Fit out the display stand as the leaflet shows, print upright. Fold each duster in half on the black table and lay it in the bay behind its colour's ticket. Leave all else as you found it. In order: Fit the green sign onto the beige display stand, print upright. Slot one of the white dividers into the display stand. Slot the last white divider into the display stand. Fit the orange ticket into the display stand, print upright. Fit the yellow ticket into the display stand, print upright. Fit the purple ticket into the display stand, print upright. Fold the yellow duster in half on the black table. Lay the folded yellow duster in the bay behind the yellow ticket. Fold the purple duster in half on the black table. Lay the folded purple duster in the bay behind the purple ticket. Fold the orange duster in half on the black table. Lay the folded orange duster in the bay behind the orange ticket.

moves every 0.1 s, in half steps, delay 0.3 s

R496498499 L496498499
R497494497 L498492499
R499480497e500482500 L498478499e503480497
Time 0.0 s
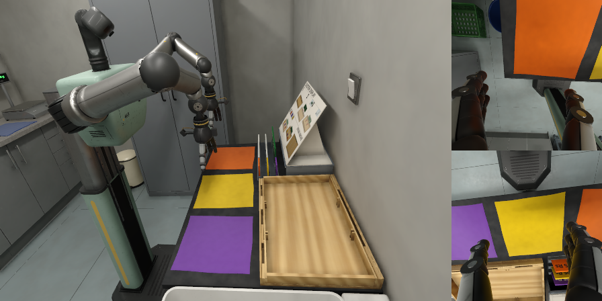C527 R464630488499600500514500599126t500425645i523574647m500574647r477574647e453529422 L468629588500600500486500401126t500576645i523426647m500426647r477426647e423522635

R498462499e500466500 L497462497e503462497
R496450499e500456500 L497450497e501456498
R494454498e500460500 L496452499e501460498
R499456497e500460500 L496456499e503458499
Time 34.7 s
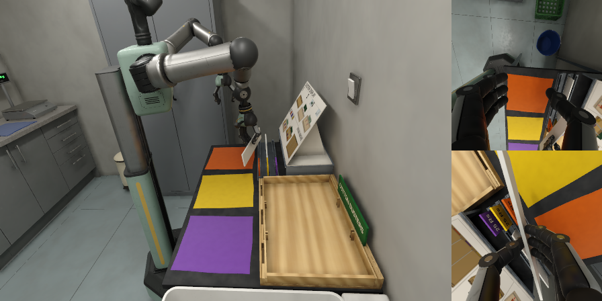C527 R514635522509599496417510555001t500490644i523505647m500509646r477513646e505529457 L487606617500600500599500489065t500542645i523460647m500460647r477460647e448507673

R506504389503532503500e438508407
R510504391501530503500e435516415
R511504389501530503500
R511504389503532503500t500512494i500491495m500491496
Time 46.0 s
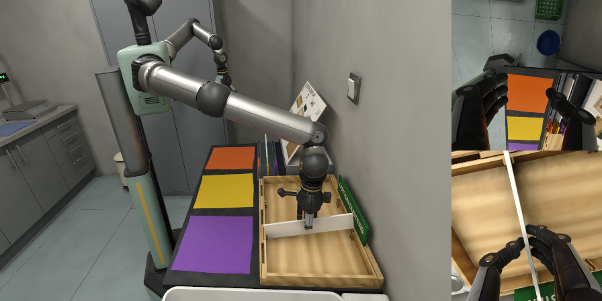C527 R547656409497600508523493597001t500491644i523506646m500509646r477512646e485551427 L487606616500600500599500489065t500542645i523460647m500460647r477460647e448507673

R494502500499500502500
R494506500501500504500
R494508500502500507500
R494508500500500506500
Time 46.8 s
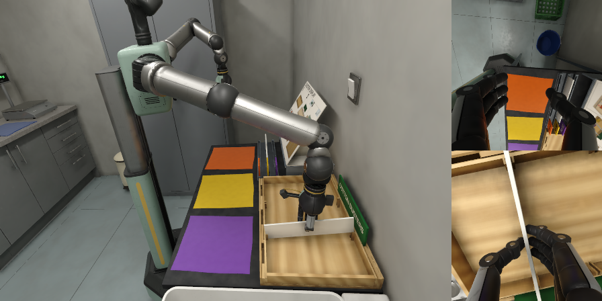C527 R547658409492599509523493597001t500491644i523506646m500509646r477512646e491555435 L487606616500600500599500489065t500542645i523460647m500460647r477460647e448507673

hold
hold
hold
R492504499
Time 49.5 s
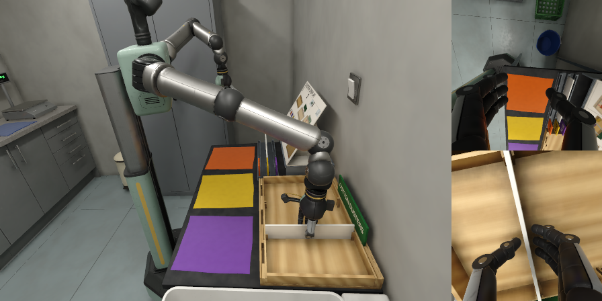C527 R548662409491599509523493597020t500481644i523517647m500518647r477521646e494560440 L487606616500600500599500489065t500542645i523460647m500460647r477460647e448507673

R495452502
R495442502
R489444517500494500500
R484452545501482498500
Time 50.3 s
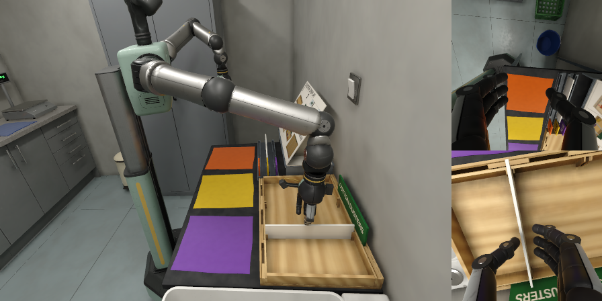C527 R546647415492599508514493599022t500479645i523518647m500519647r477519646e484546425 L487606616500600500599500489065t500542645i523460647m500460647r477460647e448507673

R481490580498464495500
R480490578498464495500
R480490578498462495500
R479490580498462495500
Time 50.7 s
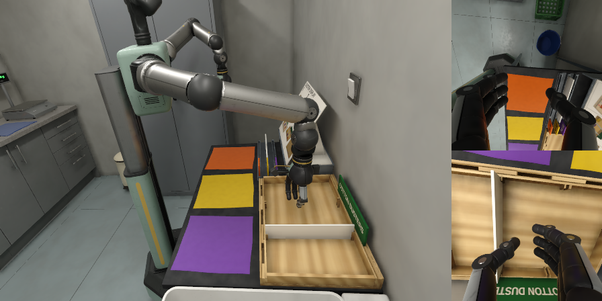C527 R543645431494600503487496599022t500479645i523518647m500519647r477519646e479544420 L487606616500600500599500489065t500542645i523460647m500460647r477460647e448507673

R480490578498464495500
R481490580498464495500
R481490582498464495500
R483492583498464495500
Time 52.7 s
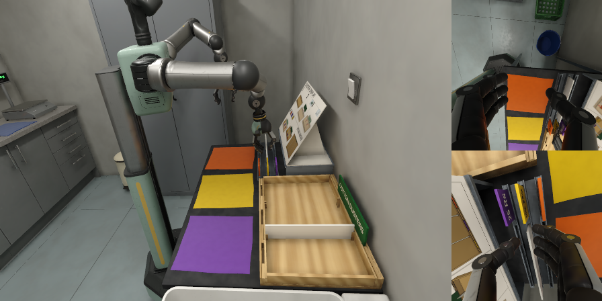C527 R530646533513599498403513518022t500479645i523518647m500519647r477519646e509546470 L487606617500600500599500489065t500542645i523460647m500460647r477460647e448507673

R498500510
hold
hold
hold
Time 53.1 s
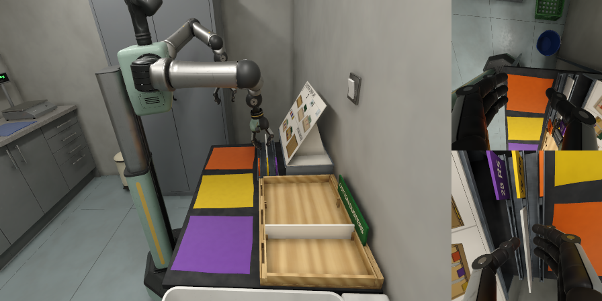C527 R530647541514599498402514511022t500479645i523518647m500519647r477519646e510546476 L487606617500600500599500489065t500542645i523460647m500460647r477460647e448507673

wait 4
R499500496
R500500494
hold
hold
hold
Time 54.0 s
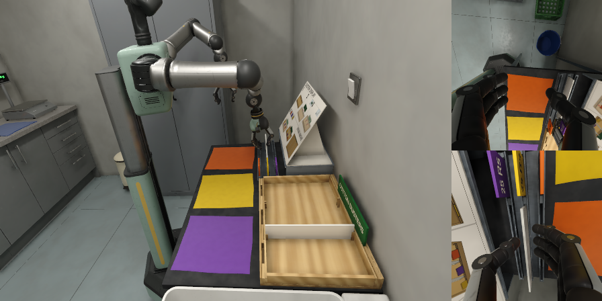C527 R530647541514599498402514511022t500479645i523518647m500519647r477519646e510546475 L487606617500600500599500489065t500542645i523460647m500460647r477460647e448507673

R502502513500502500500
R505506534500508500500
R507512556500512500500
R511516570500516500500
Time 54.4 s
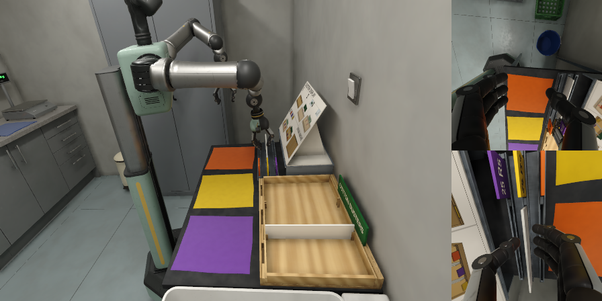C527 R530647542514599498402514511022t500479645i523518647m500519647r477519646e510547476 L487606617500600500599500489065t500542645i523460647m500460647r477460647e448507673

R512518577500518500500
R512520572502516501500
R510528548502512501500
R509534522
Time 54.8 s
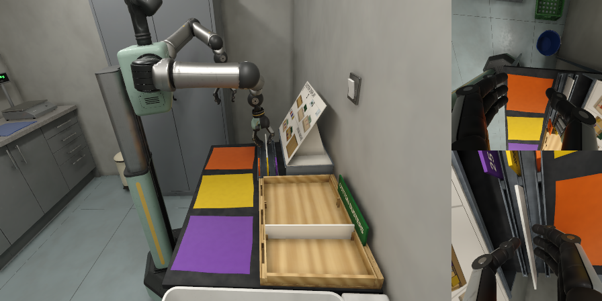C527 R533651556513599496404514522022t500479645i523518647m500519647r477519646e510551492 L487606617500600500599500489065t500542645i523460647m500460647r477460647e448507673

R505534504501502498500
R503528497
R499516497
hold
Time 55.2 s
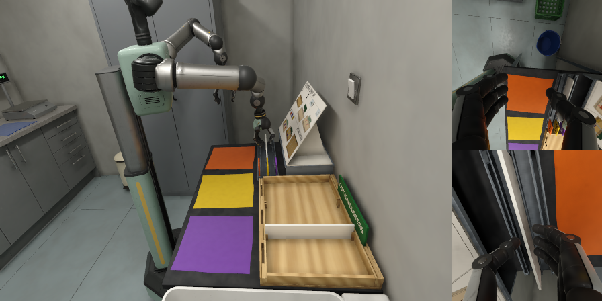C527 R536658563513599496405514528022t500479645i523518647m500519647r477519646e509555501 L487606617500600500599500489065t500542645i523460647m500460647r477460647e448507673

R498498499
hold
Rt500503500i500498500m500498500
Rt500506500i500495500m500495500r500496501
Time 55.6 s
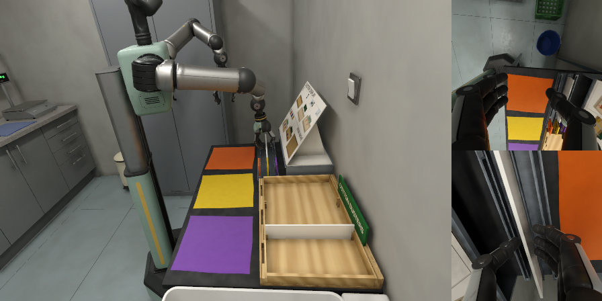C527 R536660563513599496405514528022t500479645i523518647m500519647r477519646e508557502 L487606617500600500599500489065t500542645i523460647m500460647r477460647e448507673

Rm500495500
Rt500506500i500495500m500494500r500495500
Rt500506500i500495500m500494500r500494500
Rt500506500i500495500m500494500r500494500
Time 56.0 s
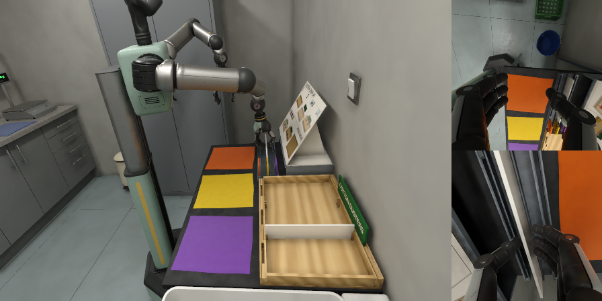C527 R536660563513599496405514528014t500483645i523514647m500515647r477516647e508557502 L487606617500600500599500489065t500542645i523460647m500460647r477460647e448507673

Rt500504500i500495500m500494500r500499500
Rt500500499i500495500m500494500
Rt500503499i500498500m500498499r500497499
Rt500509497i500498499m500496498r500494498
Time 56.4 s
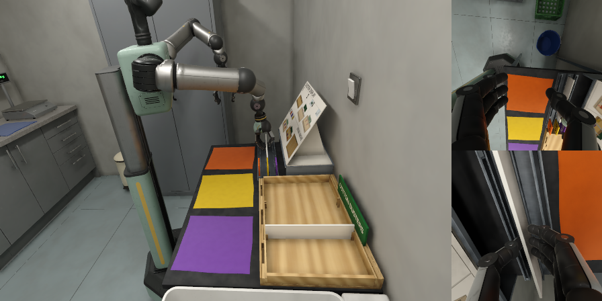C527 R536660563513599496405514528004t500488646i523509647m500509647r477513648e508557502 L487606617500600500599500489065t500542645i523460647m500460647r477460647e448507673

Rt500515493i500496497m500494496r500491497
Rt500518491i500494497m500491496r500489496
Rm500490496
Rm500490496
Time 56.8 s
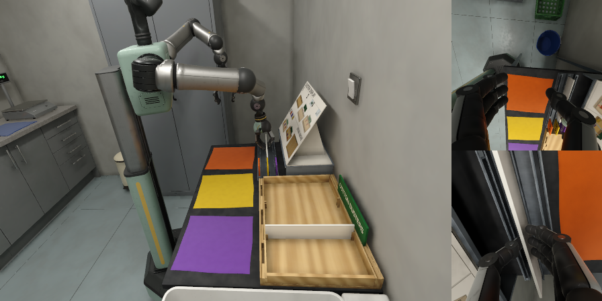C527 R536660563513599496405514528003t500489645i523506646m500509647r477513647e508557502 L487606617500600500599500489065t500542645i523460647m500460647r477460647e448507673

R499494497t500516493r500488496
R499480497
R499460497
R497442497e506464494
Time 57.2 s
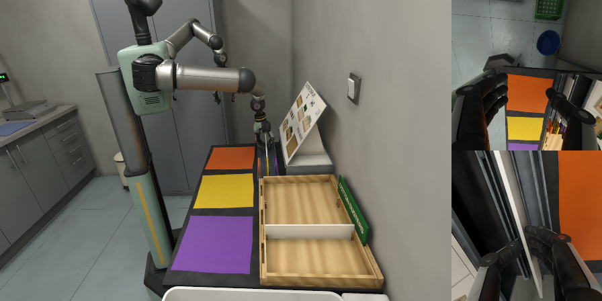C527 R535660563513599496405514528002t500490645i523505645m500509647r477513647e508557501 L487606617500600500599500489065t500542645i523460647m500460647r477460647e448507673

R492430497e508444501
R489412496i500492496m500489495r500491496e508416501
R481402487500502500500e505398493 Le503500499
R470428455501510503500e503418463
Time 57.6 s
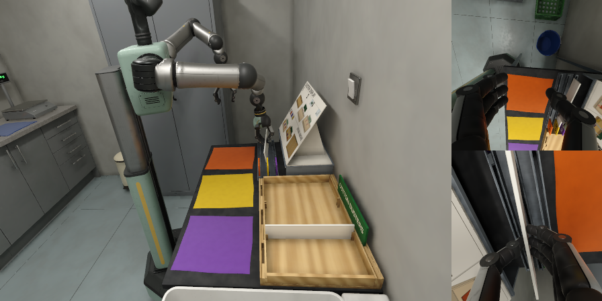C527 R535649563514599496405514528001t500490645i523507646m500509647r477511647e510549500 L487606617500600500599500489065t500542645i523460647m500460647r477460647e448507673

R459466421501516503500e503460427
R455488403501518503500e502488407
R453498396501520503500e496482411
R452502397503520503500e490476417
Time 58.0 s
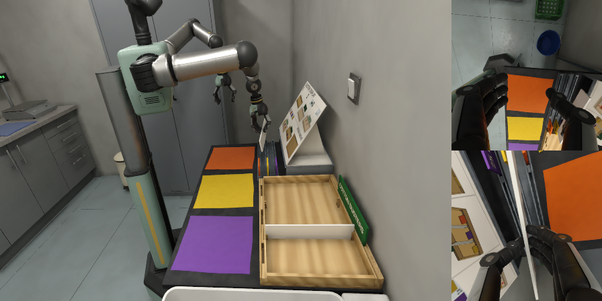C527 R529634555513599496407514534001t500490645i523507646m500509647r477511647e511532491 L487606617500600500599500489065t500542645i523460647m500460647r477460647e448507673

R453502402501518503500e486486416
R457502401501520503500e480498408
R462502399503524503500
R468504395503528503500
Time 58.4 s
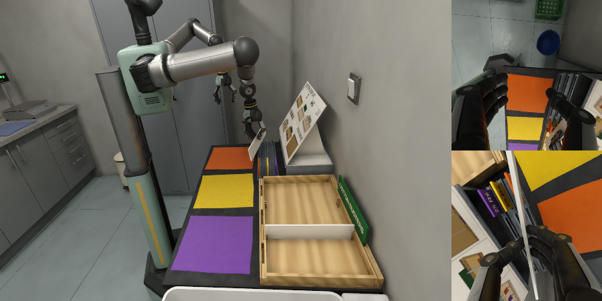C527 R519634532511599496413512547001t500490645i523507646m500509647r477511647e509528471 L487606616500600500599500489065t500542645i523460647m500460647r477460647e448507673

R475506393502530505500
R486506393502532505500
R493506395503534503500e444506409
R499506397503536503500e437516411
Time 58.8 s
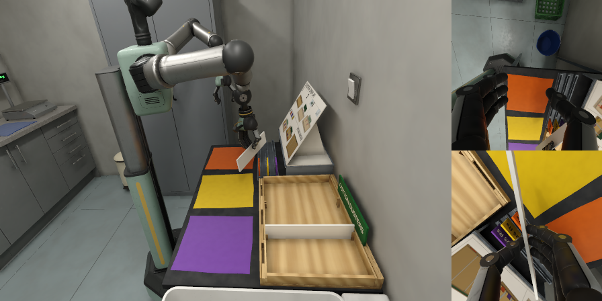C527 R513635510508600496424509564001t500490645i523507646m500509647r477511647e501530448 L487606617500600500599500489065t500542645i523460647m500460647r477460647e448507673

R500506400503538503500e433520416
R505506400503538503500
R511508404503538503500
R523510415503538503500
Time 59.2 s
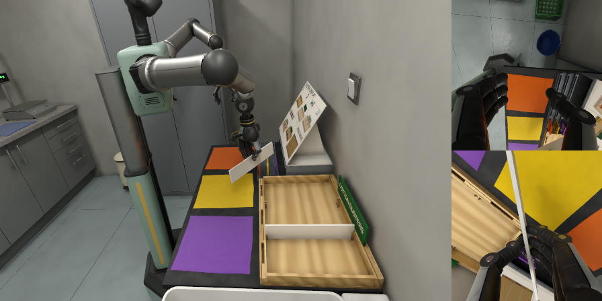C527 R512637488504600497444505582001t500490645i523507646m500509647r477511647e487533428 L487606616500600500599500489065t500542645i523460647m500460647r477460647e448507673

R537510422503538503500
R554510434503536503500
R569512444503536503500
R583514454501536503500e533498525
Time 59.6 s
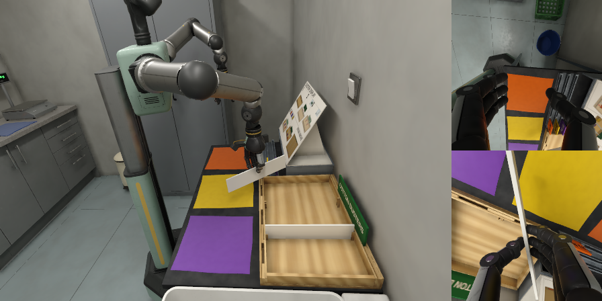C527 R516639471502600499466502594001t500490645i523507646m500509647r477511647e476536418 L487606616500600500599500489065t500542645i523460647m500460647r477460647e448507673

R591516461501536503500
R596516465504536501500
R586516468504534501500
R567510473502528501500
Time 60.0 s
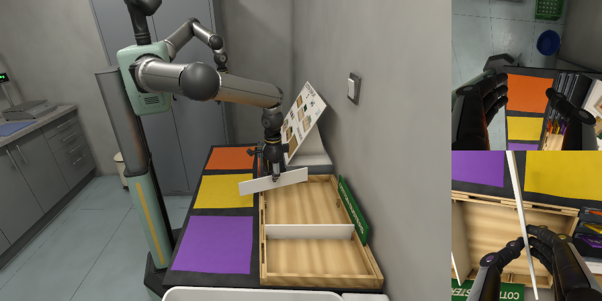C527 R535643458498600501496499600001t500490645i523507646m500509647r477511647e480537421 L487606616500600500599500489065t500542645i523460647m500460647r477460647e448507673

R547506481500520500500t500514493i500491496r500492497
R527502491501512498500
R515500495501506498500
hold
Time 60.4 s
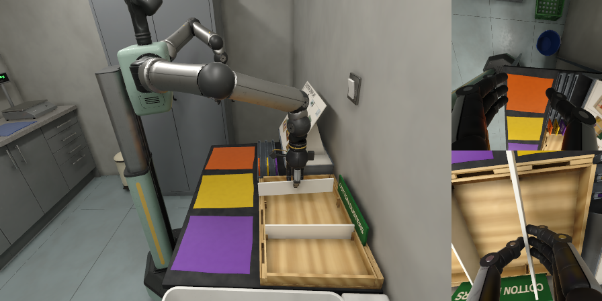C527 R550646452497600504517497598001t500490645i523507646m500509647r477511647e489540429 L487606616500600500599500489065t500542645i523460647m500460647r477460647e448507673

hold
hold
hold
hold
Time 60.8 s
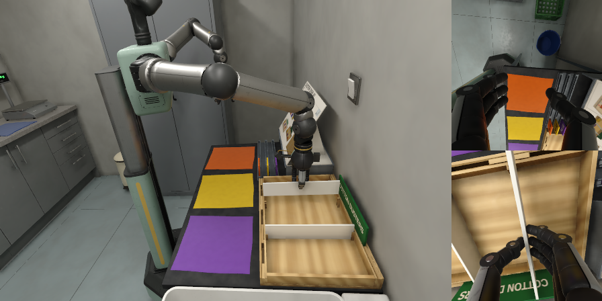C527 R552647451498600504520496598001t500490645i523507646m500509647r477511647e490540430 L487606616500600500599500489065t500542645i523460647m500460647r477460647e448507673

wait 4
R499496504
hold
hold
hold
R496500499499500504500
R496502494498502506500
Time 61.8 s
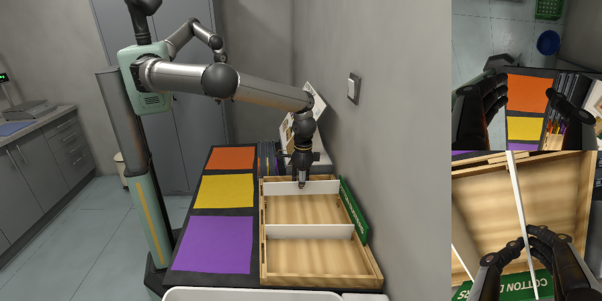C527 R553646451498600504520496598001t500490645i523507646m500509647r477511647e490540430 L487606616500600500599500489065t500542645i523460647m500460647r477460647e448507673

R496504492
R496506494499500504500
R497504497
R498502499501500503500t500513494i500490495m500488495
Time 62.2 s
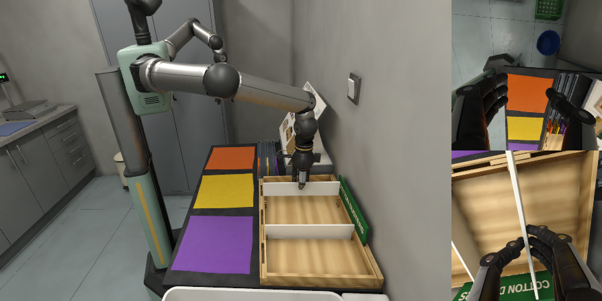C527 R552647450495600503521498598001t500490645i523507646m500509647r477511647e491541432 L487606616500600500599500489065t500542645i523460647m500460647r477460647e448507673

hold
hold
hold
hold
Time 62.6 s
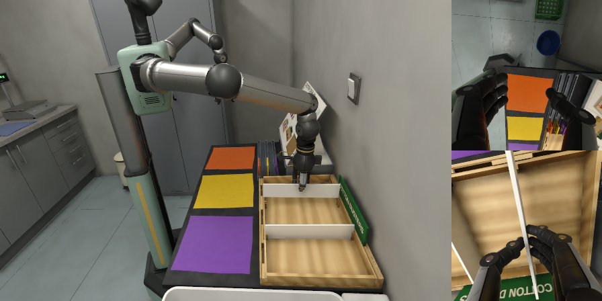C527 R552648449493600504521498598001t500490645i523507646m500509647r477511647e492541433 L487606616500600500599500489065t500542645i523460647m500460647r477460647e448507673

hold
R496498499498498499500
R497502497
R499506497
R498508499
R497510501
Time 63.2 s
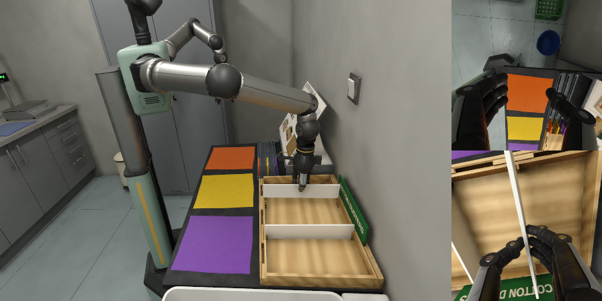C527 R552649449494600503520498598001t500490645i523506646m500509647r477511647e492541433 L487606616500600500599500489065t500542645i523460647m500460647r477460647e448507673

R497510501
R500506500
R504502499
R504500499
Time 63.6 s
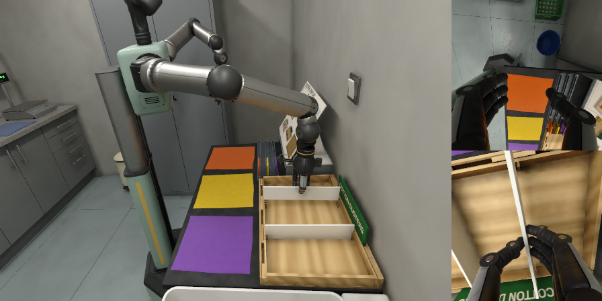C527 R552651449493600503520499598001t500490645i523507646m500509647r477511647e493543434 L487606616500600500599500489065t500542645i523460647m500460647r477460647e448507673

R502498501
R499500502499500497500
R497504501499500496500
R496506501499500496500
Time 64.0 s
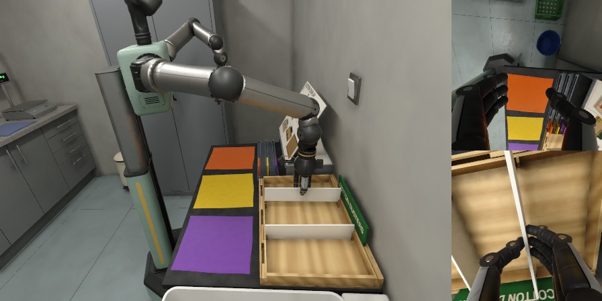C527 R554652449493600503520498598001t500490645i523506646m500509647r477511647e494544435 L487606616500600500599500489065t500542645i523460647m500460647r477460647e448507673

R496508501499500496500
R497512501
R497514501
R496514501
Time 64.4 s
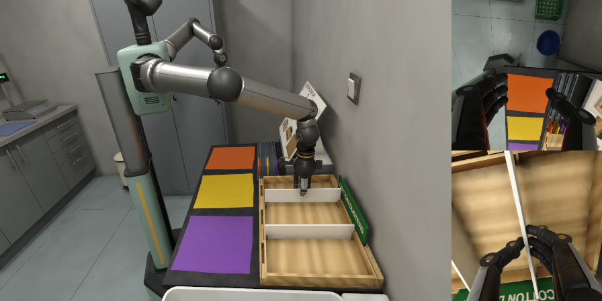C527 R553654449496600502520498598001t500490645i523506646m500509647r477511647e492544434 L487606616500600500599500489065t500542645i523460647m500460647r477460647e448507673

R496514501e509506510
R496514501e507502511
R497512501
R496508501
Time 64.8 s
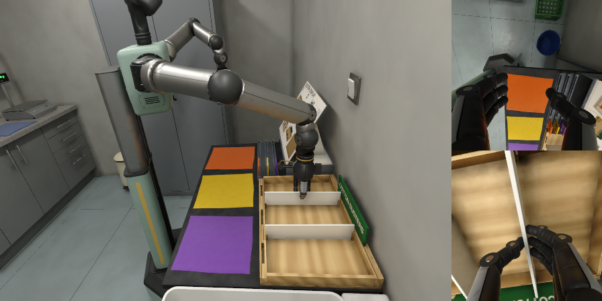C527 R553658449496600502520498598001t500490645i523506646m500509647r477511647e493546435 L487606616500600500599500489065t500542645i523460647m500460647r477460647e448507673

hold
hold
Rt500507498i500495498m500494498r500496499
Rt500499500i500499500m500499500r500499500
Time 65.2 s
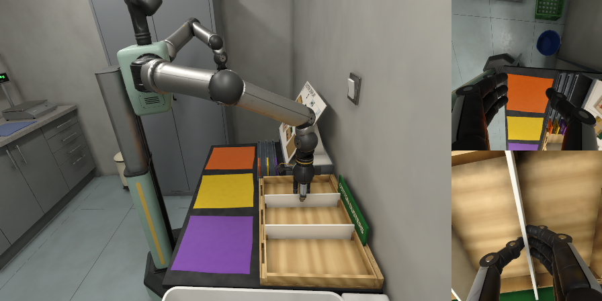C527 R553659449497600502520498598003t500489645i523507646m500509647r477511647e493546435 L487606616500600500599500489065t500542645i523460647m500460647r477460647e448507673

Ri500501500m500501500r500501500
hold
Rt500500499i500501500m500501500r500501500
Rt500499500i500501500m500501500r500502500
R498498499t500495500i500505500m500505500r500505500
Rt500492500i500508500m500507499r500506499
Rt500494499r500504499
Rt500497500m500503500r500501500
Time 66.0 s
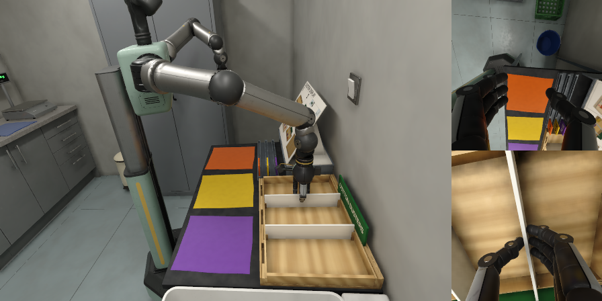C527 R553660449497600502520498598007t500487645i523510646m500512647r477514647e493546435 L487606616500600500599500489065t500542645i523460647m500460647r477460647e448507673

Rm500501500
Rr500499500
R497488501
R497470501
R494450504500498500500
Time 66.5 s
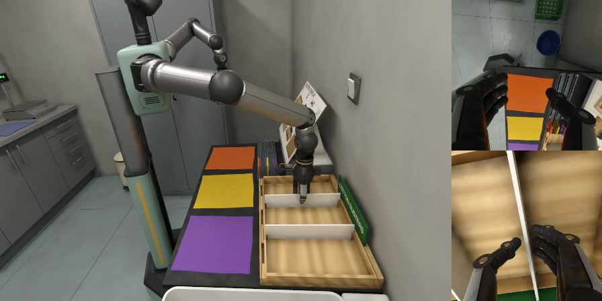C527 R553660449497600502520498598018t500481645i523516646m500517647r477517647e493546435 L487606616500600500599500489065t500542645i523460647m500460647r477460647e448507673

R488436509498492499500
R481442518499482497500
R468464529497472497500
R461484537495466496500
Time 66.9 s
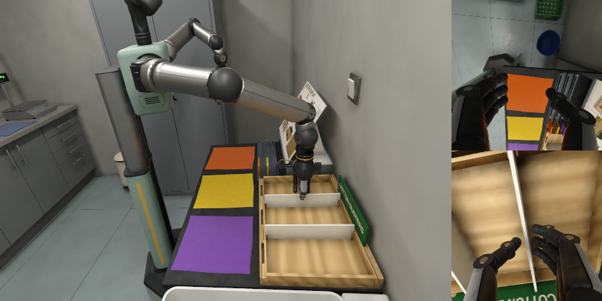C527 R553652449497600502518498598018t500481645i523516646m500517647r477517647e491541432 L487606616500600500599500489065t500542645i523460647m500460647r477460647e448507673

R460488541495462496500
R460490541495462496500
R460490539495462496500
R460490539497462497500e498486499
